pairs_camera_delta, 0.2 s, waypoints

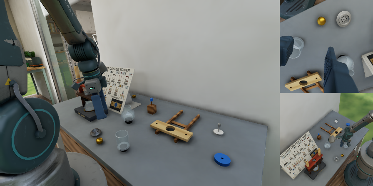R -159 65 614, 16 87 47, -16 -44 88, 63. Base. Camera 423, -7 -94 -34

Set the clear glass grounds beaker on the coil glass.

position x=+40 y=+30 z=-12 rotation rx=-2.8 ry=+7.0 rz=+5.5 grip=+2 | base forward=+0 left=+0 turn_left=+0.0
